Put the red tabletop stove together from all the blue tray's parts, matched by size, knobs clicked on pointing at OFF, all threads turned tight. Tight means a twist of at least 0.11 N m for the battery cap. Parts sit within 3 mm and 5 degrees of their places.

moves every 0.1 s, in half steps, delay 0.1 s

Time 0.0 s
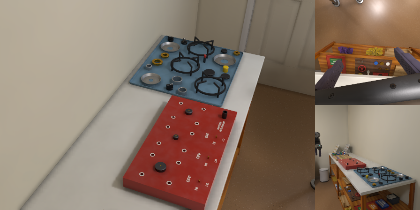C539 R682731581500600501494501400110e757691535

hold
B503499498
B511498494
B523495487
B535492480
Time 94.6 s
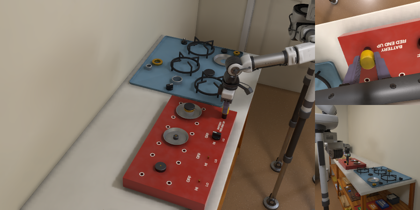C539 R579768577500600500465500406029e666690586

R500500500500586500500
R500500500500612500500
R500500500500616500500
R500500500500618500500
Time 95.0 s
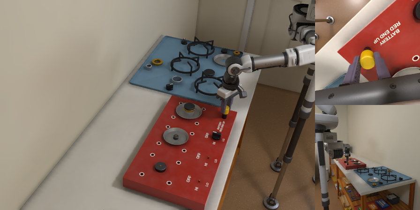C539 R579768577500600500414500448029e667693585

R500500500500618500500e507522494
R500500500500618500500
R500498500500618500500
R502498500500618500500
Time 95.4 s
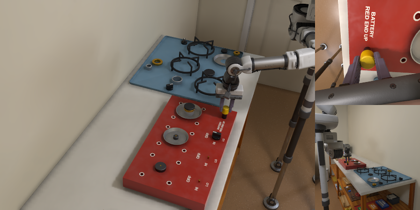C539 R579768577500600500404500527029e668697584

R502498500500618500500
R502498500500618500500
R502498500500618498500
R502498500500618498500
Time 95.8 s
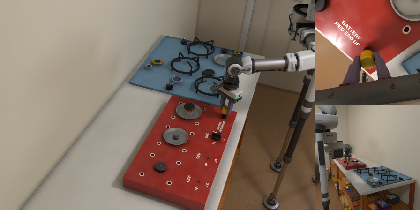C539 R579768577500600500453500588029e668700583

R502498500500618500500
R502498500500618500500
R502498500500618500500
R502498500500618500500
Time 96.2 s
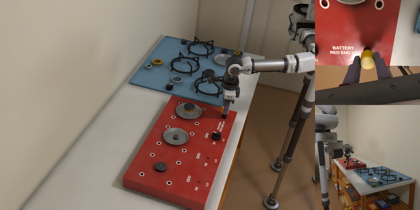C539 R579769577500600500532500595029e668702583

R501498498500618498500
R501498498500616500500
R501498498500616500500
R501496498498618500500
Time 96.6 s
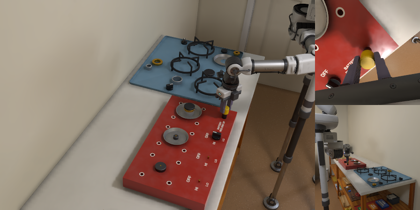C539 R579769577500600500590500543029e668704583

R501496498498618500500
R501496498500618500500
R501496498500618500500
R501496498498618500500
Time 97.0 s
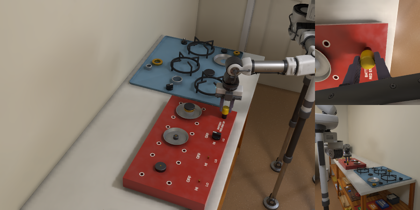C539 R579769577500600500593500463029e669706582

R501496498498618500500
R500496498500618500500
R500496498500610500500
R500496498498572500500
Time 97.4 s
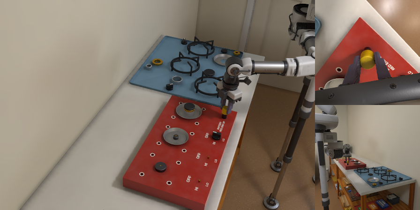C539 R579769577500600500539500408029e669707582

R500496498498530500500
hold
R500496498500500500500
hold
hold
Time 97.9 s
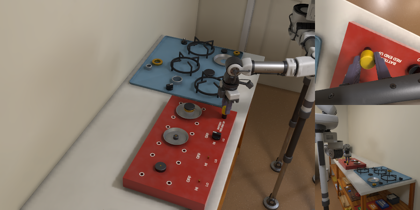C539 R579769577500600500526500403029e669707582

R500500500500500500500
hold
hold
hold
R500500500500500500510
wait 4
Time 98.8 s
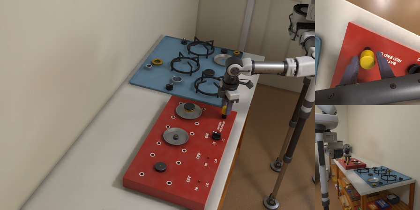C539 R579769577500600500526500403039e669707582

hold
R500500500500494500500
R500498498498478500500
R500498498498456500500
R500498500500424500500
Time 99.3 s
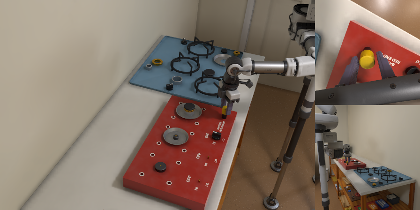C539 R579768577500600499539499408039e669706582

R500500500500398500500
R500500500500386500500
R500500500500386500500
R500500500500386502500
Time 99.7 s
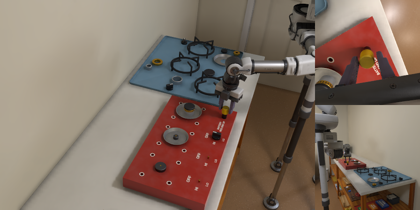C539 R579769577501600500591499458039e668705583

R500500500500386502500
R500500500500384500500
R500500500500384500500
R500500500500386500500
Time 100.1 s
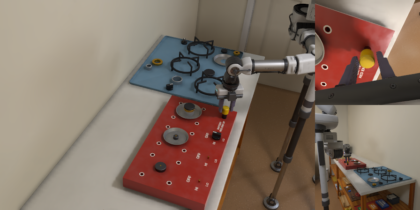C539 R579768577500600500593500535039e668703583

R500500500500386500500
R500500500500386500500e498498500
R500500502500386500500
R500500502500384502500
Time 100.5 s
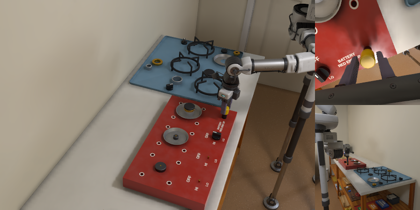C539 R579769577501600500541500591039e668702583

R500498500500384502500
R500500500500386500500
R500502498500386500500
R498500500500386500500
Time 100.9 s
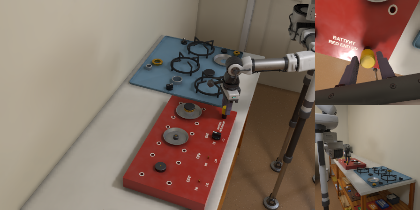C539 R579769577500600500464500593039e668699583

R500500500500384500500
R500500500500384500500
R500500500500386500500
R500500500500386500500
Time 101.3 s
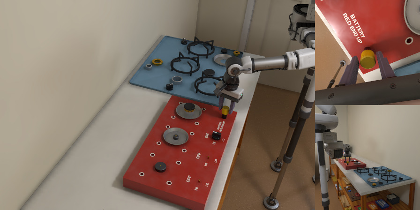C539 R579768577500600500408500540039e668696584

R500500500500386500500
R500500500500384500500
R500500500500384500500e497488503
R500500500500386500500
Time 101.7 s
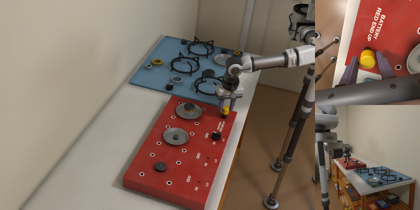C539 R579769577500600500407500462039e667692585

R500500500500386500500
R500500500500386500500
R500500500500402500500
R500500500500442500500
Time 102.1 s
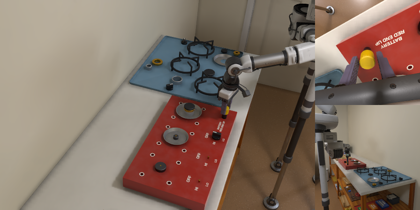C539 R579769577500600500458500409039e666688586

hold
R500500502
R500498500500500500484
hold
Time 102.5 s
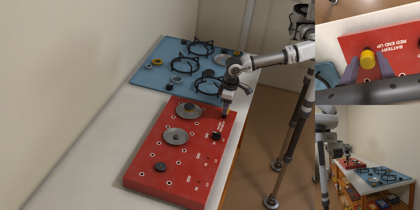C539 R579769577500600500467500406039e666688586

R500500500
hold
hold
hold
R500500500500518500500
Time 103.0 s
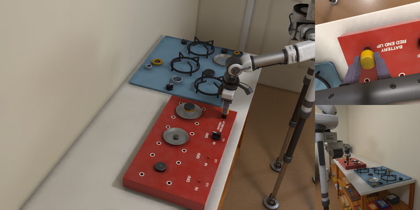C539 R579768577500600500467500406029e666688586

R500500500500558500500
R500500500500596500500
R500500500500614500500
R500500500500618500500
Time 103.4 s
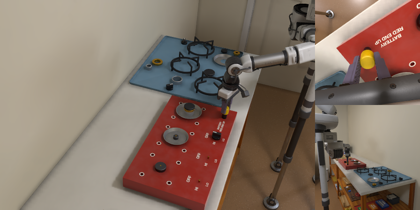C539 R579768577500600500423500437029e667690585

R500500500500618500500
R500500500500618500500
R500500500500618500500
R500500502500618500500e505522495
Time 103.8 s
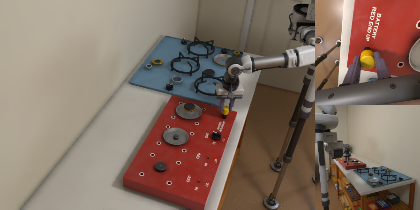C539 R579769577500600500401500513029e667694584

R502500501500618500500
R502500501500618500500
R502500500500618498500
R502498500500618498500
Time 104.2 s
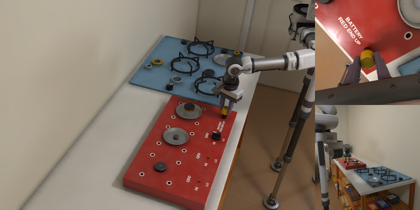C539 R579769577500600500441500581029e668698584

R502498500500618500500
R502498500500618500500
R502498500500618500500
R502498500500618500500
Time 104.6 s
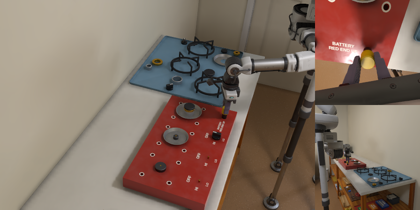C539 R579769577500600500518500598029e668701583

R502498500500618500500
R501498498500618500500
R501498498498618500500
R501498498498616500500
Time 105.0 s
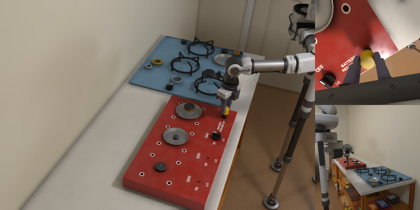C539 R579769577500600500584500555029e668703583

R501498498500616500500
R501498498500618500500
R501498498498618500500
R501498498498618500500
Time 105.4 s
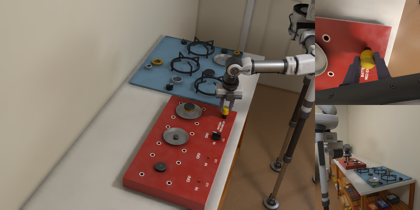C539 R579769577500600500597500477029e668705583

R501496498500618500500
R499496496500618500500
R500496498500618500500
R500496498500600500500
